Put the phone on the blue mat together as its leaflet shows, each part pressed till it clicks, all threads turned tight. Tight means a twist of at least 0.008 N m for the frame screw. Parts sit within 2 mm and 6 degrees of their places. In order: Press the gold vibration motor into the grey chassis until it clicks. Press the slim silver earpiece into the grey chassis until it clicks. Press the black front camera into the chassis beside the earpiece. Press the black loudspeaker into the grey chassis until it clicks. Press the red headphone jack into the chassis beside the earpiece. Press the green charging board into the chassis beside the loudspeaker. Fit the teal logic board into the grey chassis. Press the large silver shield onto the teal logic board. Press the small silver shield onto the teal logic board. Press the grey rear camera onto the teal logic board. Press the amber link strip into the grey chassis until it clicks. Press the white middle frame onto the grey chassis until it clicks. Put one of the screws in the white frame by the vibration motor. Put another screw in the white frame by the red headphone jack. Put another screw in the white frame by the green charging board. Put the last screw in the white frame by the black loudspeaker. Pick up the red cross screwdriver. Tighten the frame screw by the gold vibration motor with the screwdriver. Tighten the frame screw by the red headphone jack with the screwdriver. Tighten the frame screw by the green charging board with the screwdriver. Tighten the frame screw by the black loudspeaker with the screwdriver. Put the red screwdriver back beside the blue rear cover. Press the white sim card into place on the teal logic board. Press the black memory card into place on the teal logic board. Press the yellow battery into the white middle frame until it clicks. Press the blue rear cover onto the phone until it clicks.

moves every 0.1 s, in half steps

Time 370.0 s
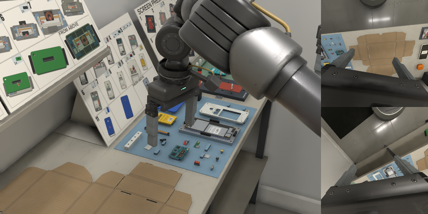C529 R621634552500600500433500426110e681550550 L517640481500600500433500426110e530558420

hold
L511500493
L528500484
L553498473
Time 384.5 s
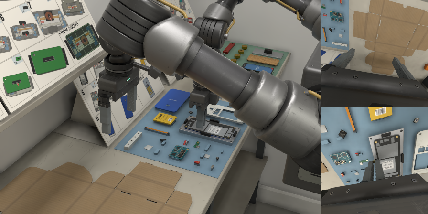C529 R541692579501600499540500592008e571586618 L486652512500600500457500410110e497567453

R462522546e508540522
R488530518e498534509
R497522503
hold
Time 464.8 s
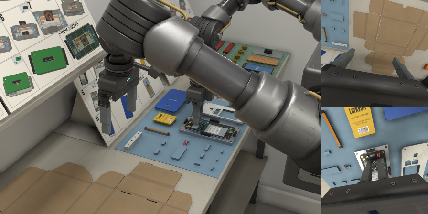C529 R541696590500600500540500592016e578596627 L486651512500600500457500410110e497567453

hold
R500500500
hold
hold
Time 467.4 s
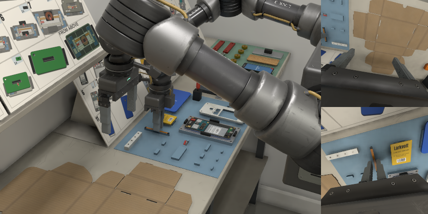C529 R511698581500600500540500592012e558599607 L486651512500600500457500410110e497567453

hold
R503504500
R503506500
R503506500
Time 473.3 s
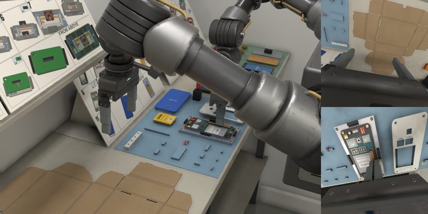C529 R558697588500600500540500592000e586596633 L486651512500600500457500410110e497567453

hold
R500504500
R501506498
R501508498
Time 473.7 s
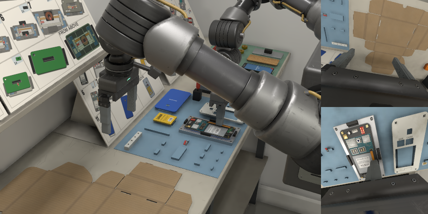C529 R559697588500600500540500592000e586597633 L486651512500600500457500410110e497567453

R500508500
R500512500
R500514500
hold
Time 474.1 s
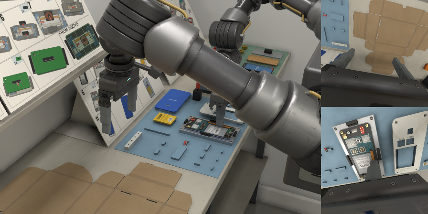C529 R559698588500600500540500592000e586597633 L486651512500600500457500410110e497567453

R500512500
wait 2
R502492501
R505472509500500500540
R524464543500502500540
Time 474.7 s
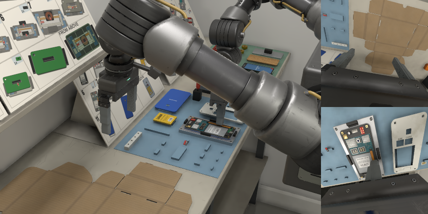C529 R559696589500600500540500592000e587595633 L486652512500600500457500410110e497567453

R549472579500502500540
R560494594500502500540e613500551
R555516584500502500540e599514540
R532528552500502500540e562530525
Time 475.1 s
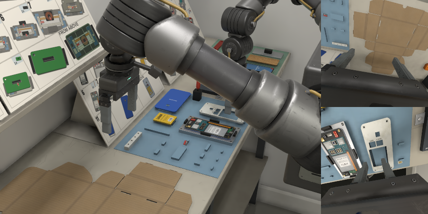C529 R569694606500600500541500591046e608595642 L487651512500600500457500410110e497567453

R512530520500502500536e524536512
R500518503e506526505
R500508500
hold
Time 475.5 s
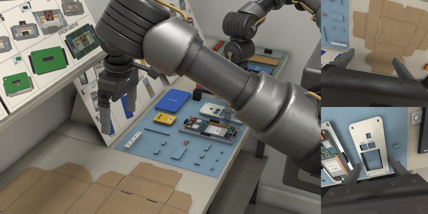C529 R571698608500600500542500591082e611601644 L486652512500600500457500410110e497568453

hold
hold
hold
R498500499
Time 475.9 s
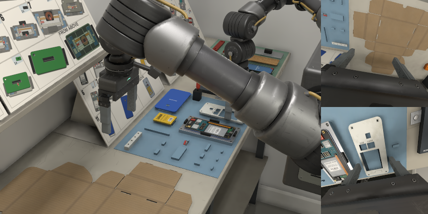C529 R571698609500600500542500591082e611600644 L486651512500600500457500410110e497568453

hold
R500502500
R501506498
R501508498
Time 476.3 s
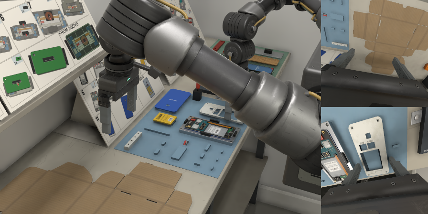C529 R571698609500600500542500591082e611601644 L486651512500600500457500410110e497568453

R500508500
R500506500
hold
R501502498
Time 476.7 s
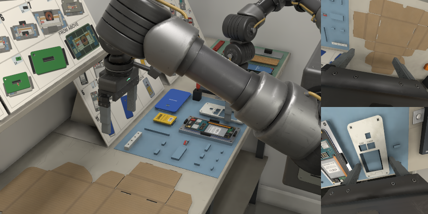C529 R571700608500600500542500591082e611602644 L486651512500600500457500410110e497568453

hold
R500500500500500500460
R500500500500500500460
R500500500500500500460
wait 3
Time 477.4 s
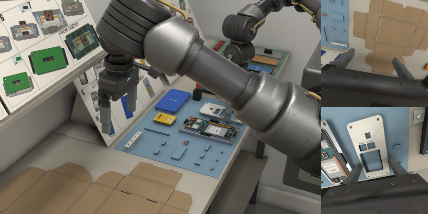C529 R571700608500600500542500591074e611602644 L486651512500600500457500410110e497568453

R500500500500500500460
R500500500500500500490
R500500500500500500490
R500500500500500500490
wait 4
R501482498
R499466494
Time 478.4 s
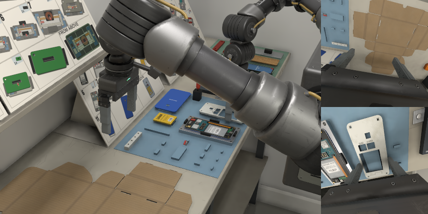C529 R571699608500600500542500591074e611601644 L486652512500600500457500410110e497568453

R484458469500498500500
R468464438
R451478411501498498500e392474455
R445494400501498498500e378484444
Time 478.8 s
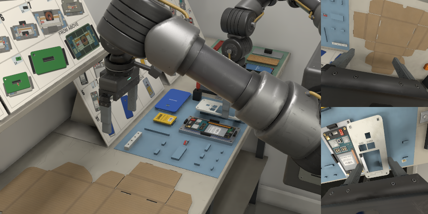C529 R565692598500600500541500591074e600596640 L486651512500600500457500410110e497567453

R450508407e393498448
R463516428499498502500e422510457
R480522458
R494524485
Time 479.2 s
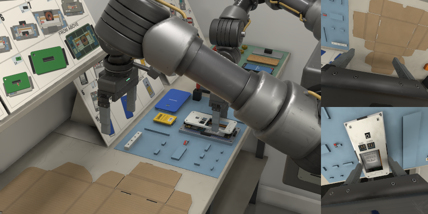C529 R557695582500600501540499592074e582597630 L486652512500600500457500410110e497567453

R501516498
R500506500
hold
hold
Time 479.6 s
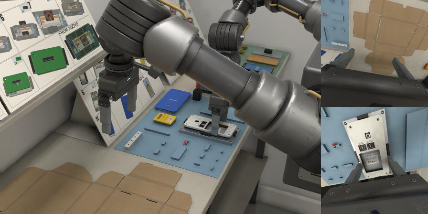C529 R557697582500600500540500592074e581599630 L486652512500600500457500410110e497567453

hold
R502502501
R502506501
hold
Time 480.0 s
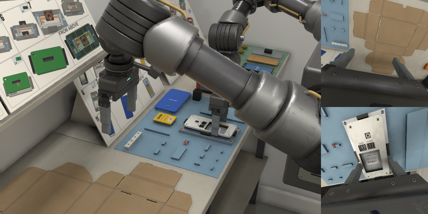C529 R557697582500600500540500592074e581599630 L486651512500600500457500410110e497567453

R500504500
hold
R500500500500500500510
R500500500498500499508
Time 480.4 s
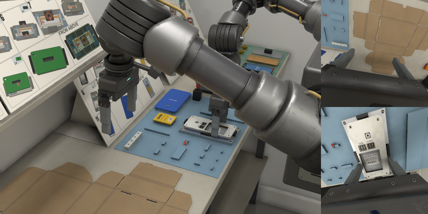C529 R557698582500600500540500592074e581600630 L486651512500600500457500410110e497567453

hold
hold
hold
hold
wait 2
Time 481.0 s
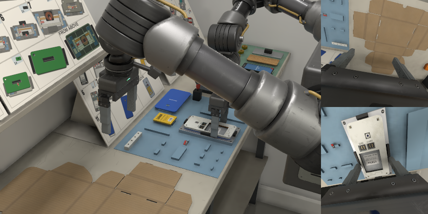C529 R557698582500600500540500592082e581600630 L486652512500600500457500410110e497567453

R500494500
R499490502
R488492505
R477498509
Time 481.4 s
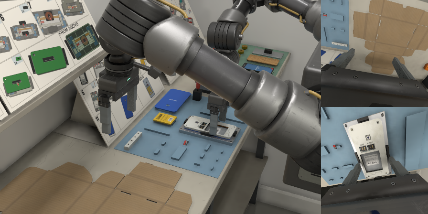C529 R556696583500600500540500592082e582599630 L486651512500600500457500410110e497567453

R471500513
R471500513
R481500508
R493500502
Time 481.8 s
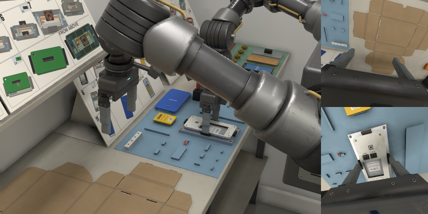C529 R551697585500600500540500592082e581599630 L486652512500600500457500410110e497567453

hold
R500498500502500501476
hold
R500500500
